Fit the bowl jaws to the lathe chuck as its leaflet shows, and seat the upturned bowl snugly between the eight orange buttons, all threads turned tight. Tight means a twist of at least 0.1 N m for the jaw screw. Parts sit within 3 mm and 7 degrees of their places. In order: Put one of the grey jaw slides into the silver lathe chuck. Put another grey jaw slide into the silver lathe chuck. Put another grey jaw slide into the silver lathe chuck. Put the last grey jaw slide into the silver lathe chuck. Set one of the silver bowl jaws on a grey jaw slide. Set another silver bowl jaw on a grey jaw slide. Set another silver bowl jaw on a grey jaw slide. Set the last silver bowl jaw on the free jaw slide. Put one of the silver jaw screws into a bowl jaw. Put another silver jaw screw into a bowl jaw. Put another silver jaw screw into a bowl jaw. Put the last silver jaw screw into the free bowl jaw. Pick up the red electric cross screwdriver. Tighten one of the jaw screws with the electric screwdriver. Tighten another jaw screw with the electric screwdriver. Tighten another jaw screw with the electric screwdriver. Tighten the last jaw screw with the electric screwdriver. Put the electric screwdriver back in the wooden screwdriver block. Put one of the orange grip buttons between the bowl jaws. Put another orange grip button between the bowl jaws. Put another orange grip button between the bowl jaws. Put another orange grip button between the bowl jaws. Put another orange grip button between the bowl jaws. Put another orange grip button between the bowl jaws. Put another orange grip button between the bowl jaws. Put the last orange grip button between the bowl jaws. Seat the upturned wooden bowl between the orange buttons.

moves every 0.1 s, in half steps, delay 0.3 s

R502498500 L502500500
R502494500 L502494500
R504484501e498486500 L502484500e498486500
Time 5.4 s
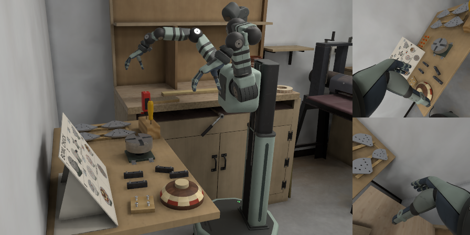C518 R437586754500600499401500489081t513490603i518589604m503590605r489590602e532537766 L530571558500600500599500511081t513510603i518411604m503411605r489410602e567519617

R504470501e498470500 L504470501e496468499
R502456500e496460497 L504458501e498460500
R502448500e497458493 L502448500e502458498
R504450501e497458495 L502450500e502458498
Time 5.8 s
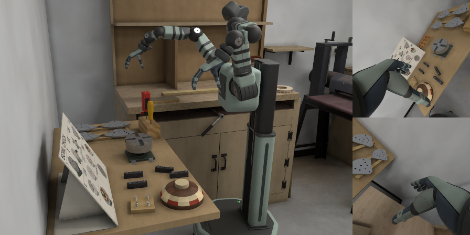C518 R437584754500600500401500489081t513490603i518589604m503590605r489590602e532536766 L529568558500600500599500511081t513510603i518411604m503411605r489410602e568518617

R504454501e498460498 L502456500e500460500
R502458500e496462497 L502458500e498460500
R502460500e496462499 L502460500e498460500
R502460498e496462499 L504460501e498460500
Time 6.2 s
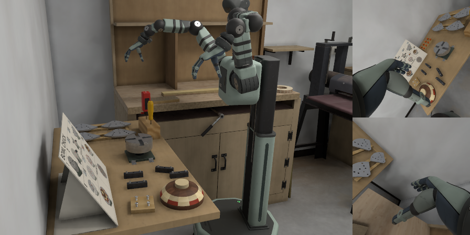C518 R438572754500600500401500490081t513490603i518589604m503590605r489590602e532524765 L530556558500600500599500511081t513510603i518411604m503411605r489410602e568506617

R502460498e496462497 L504460501e498460500
R502460500e498460498 L502460500e496460499
R504460501e498460500 L502460500e496460499
R504466501e498464502 L504468501e492462500
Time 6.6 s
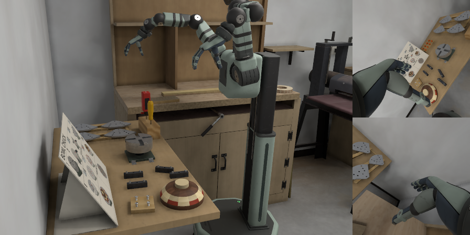C518 R437564754500600500401500490081t513490603i518589604m503590605r489590602e532517765 L530548558500600500599500511081t513510603i518411604m503411605r489410602e568499617

R502478500e495474503 L504480501e492470500
Re496490501 L502492500
hold
hold
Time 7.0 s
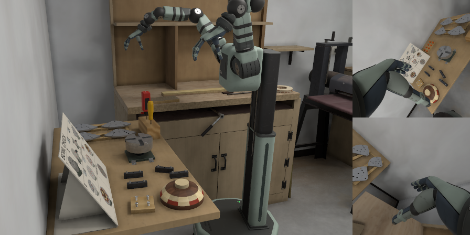C518 R438556754500600500401500489081t513490603i518589604m503590605r489590602e532508765 L530541558500600500599500511081t513510603i518411604m503411605r489410602e568490617

hold
hold
R504498501 L504484501e515496499
L502470500e531494500
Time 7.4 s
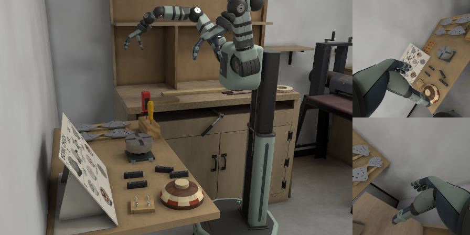C518 R437556754500600499401500490081t513490603i518589604m503590605r489590602e532507766 L529541558500600500599500511081t513510603i518411604m503411605r489410602e567489617

L502464500e525496497
L504468501e509500494
L502480500e499500494
hold
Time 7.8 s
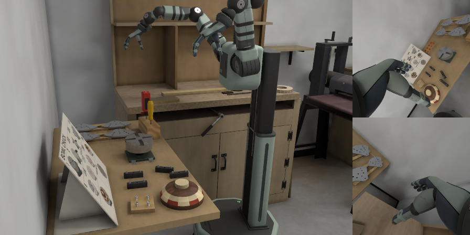C518 R437556754500600500401500489081t513490603i518589604m503590605r489590602e532507766 L529536558500600500599500511081t513510603i518411604m503411605r489410602e571488617

hold
hold
hold
hold
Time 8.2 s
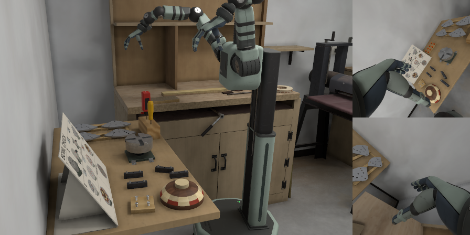C518 R437556754500600500401500489081t513490603i518589604m503590605r489590602e532507766 L529533558500600500599500511081t513510603i518411604m503411605r489410602e572488616

L506498501
L506496501
hold
hold
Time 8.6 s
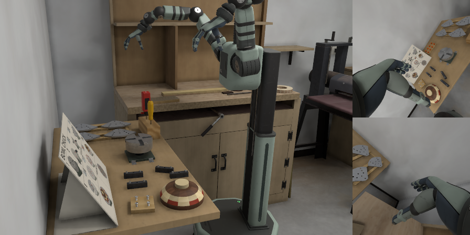C518 R437556754500600500401500490081t513490603i518589604m503590605r489590602e532507766 L530533558500600500599500511081t513510603i518411604m503411605r489410602e572488616

hold
B503500499
L504500501 B513499496
B525497492
B535496489
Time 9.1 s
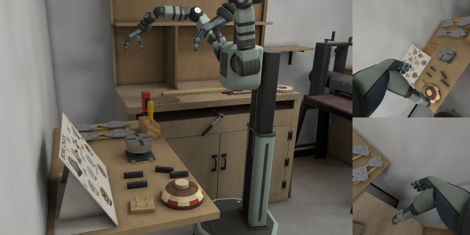C518 R437556754500600500401500490081t513490603i518589604m503590605r489590602e531507766 L530533558500600500599500511081t513510603i518411604m503411605r489410602e572487616

B540496487
B540496487
B535496489
B525497492
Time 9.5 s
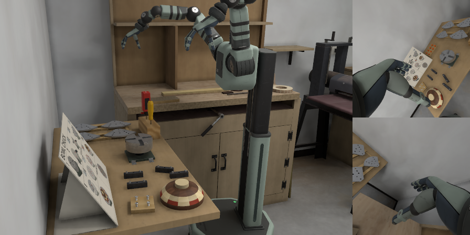C518 R431555757499600500400499492081t513490603i518589604m503590605r489590602e523507767 L519533559500600500600500509081t513510603i518411604m503411605r489410602e561488617

B512499496
hold
hold
hold
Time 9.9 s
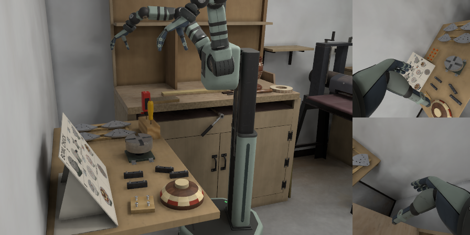C518 R414557763501600500400501495081t513490603i518589604m503590605r489590602e512507770 L496533562501600500600499505081t513510603i518411604m503411605r489410602e544487618

hold
hold
hold
hold
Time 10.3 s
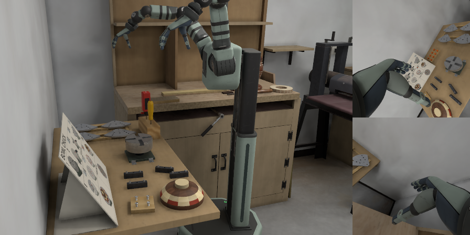C518 R418555763499600499400499495081t513490603i518589604m503590605r489590602e511507770 L499532562500600500600500505081t513510603i518411604m503411605r489410602e543487618

hold
hold
hold
hold
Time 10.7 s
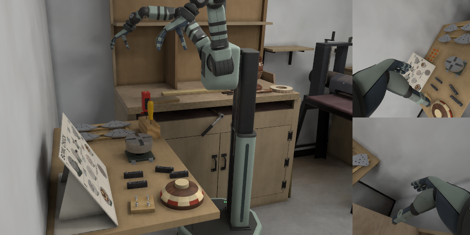C518 R415556763500600500400500495081t513490603i518589604m503590605r489590602e511507770 L497533562501600500600499505081t513510603i518411604m503411605r489410602e543487618

Li501500500r500511501
Lm501500500r500539494
Li502500500m502500500r501552474
Lr502542458
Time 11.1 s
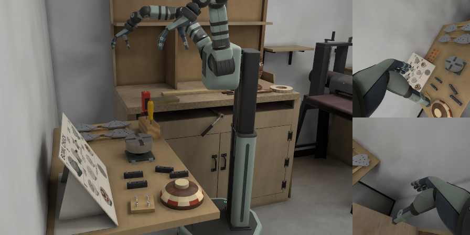C518 R416556763500600500400500495081t513490603i518589604m503590605r489590602e511507770 L497533562500600500600500505081t513510603i518411604m503411605r489410602e543487618

Lr502520461
hold
hold
R500496500 L498510498500496500500r500500497
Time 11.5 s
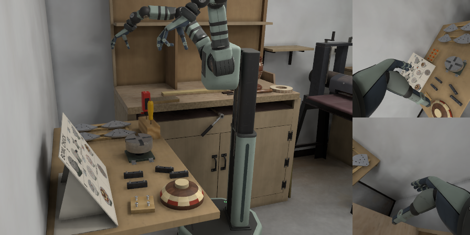C518 R416556763500600500400500495081t513490603i518589604m503590605r489590602e511507770 L497533562500600500600500505081t513510603i519411604m505411605r491462579e543487618

R502488500 L497522495500492500500t500498501i500502501m500502500
R504480501 L493542494500486500500t500496501i500504501r500499498
R506476499 L489560492500480500500t500488503i500508502m500506501r500500498
R515480499500502500500 L486578489500472500500t500499500i500504500m500502500r500500499
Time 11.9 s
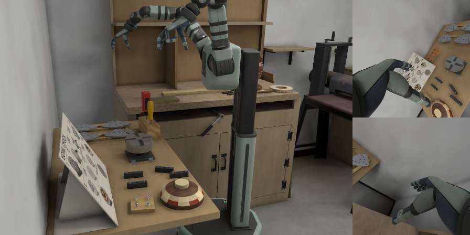C518 R416555763500600500400500495081t513490603i518589604m503590605r489590602e511506769 L497535562500600500600500507081t513511603i520411604m505411605r492467557e541488619

R526490501 L484592487498468500500t500498500i500503500m500505500
R544510503500504500500 L486600487498466500500t500498499i500503499r500500501
R561528502500506500500 L488602489498464500500t500496500i500504500m500504500
R575542503500508500500 L492602490498464500500t500495500i500504500m500505500
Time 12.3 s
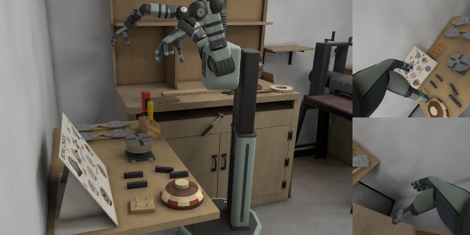C518 R417551763500600500400500496081t513490603i518589604m503590605r489590602e512505768 L494547560500600501598500521074t513503605i520418606m505415606r492466555e533490623

R583554505502508500500 L491602492500466500500t500495500i500505500m500505500
R585558503502508500500 L493602493500466500500t500495500i500505500m500505500
R586560501500510500500e542544566 L493604493498464500500t500495500i500505500m500506500
R584562499500510500500e524578582 L495602495498464500500t500495500i500505500
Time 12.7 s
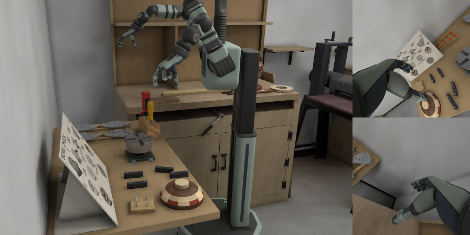C518 R429557764500600499400500500081t513490603i518589604m503590605r489590602e523504777 L490570557500600500588500547068t513501605i520422605m505419605r492466556e518496625

R579558502500508498500e515592577 L496602499498464502500t500494500i500505500m500506500
R570550506500506498500e511580555 L498602502498464502500i500505500m500505500
R558540504500506500500e511562537 L502602502498466500500t500495500i500505500m500506500
R543526499e506542522 L504602503500466500500t500496500i500505500m500505500
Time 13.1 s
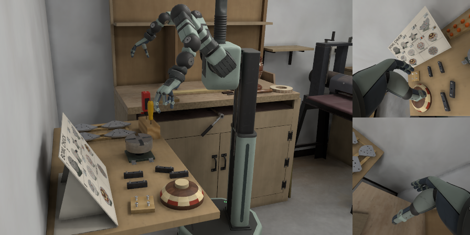C518 R448571763499600500400499507081t513490603i518589604m503590605r489590602e533515792 L488594556501600501572499569056t513495605i520428605m505426605r492466556e504507624

R529516498502502498500e500526512 L504604503500464502500t500495500i500505500m500505500
R515508499e497508504 L503600505498464502500i500505500m500505500
R504502499 L506598509500466500500t500496500i500505500m500505500
L506584511500470502500t500496500m500505500
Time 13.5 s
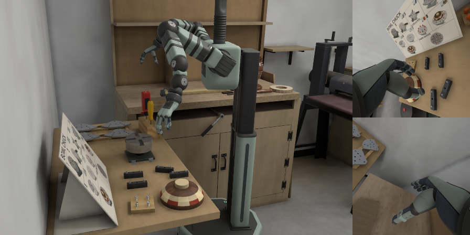C518 R461581764499600500401499511081t513490603i518589604m503590605r489590602e536531803 L488620557500600500548499588042t513489605i520435605m505433605r492466556e488531628

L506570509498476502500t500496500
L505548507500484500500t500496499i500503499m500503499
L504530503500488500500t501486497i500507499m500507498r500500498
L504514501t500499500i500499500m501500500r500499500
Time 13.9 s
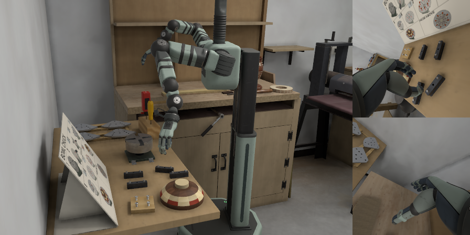C518 R461582764500600501401500512081t513490603i518589604m503590605r489590602e536531803 L489639559500600500527500596033t513485605i520440605m505438605r492466556e483545632

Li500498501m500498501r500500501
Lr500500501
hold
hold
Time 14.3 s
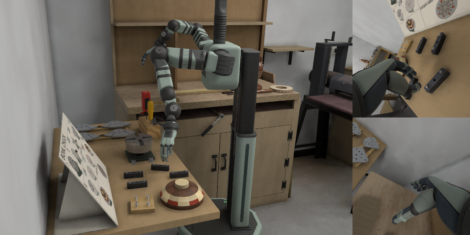C518 R462582764500600501401500512081t513490603i518589604m503590605r489590602e536531803 L489647560500600500518500598022t513477604i520443605m505443605r492466555e482552634

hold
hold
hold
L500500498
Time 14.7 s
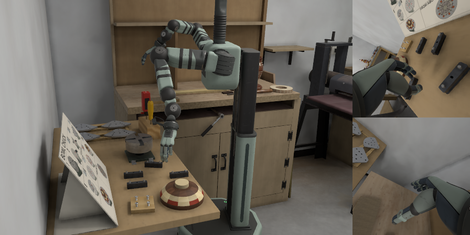C518 R462582764500600501401500512081t513490603i518589604m503590605r489590602e535531803 L489647560500600500518500598028t513481604i520441606m505440606r492466556e482552634

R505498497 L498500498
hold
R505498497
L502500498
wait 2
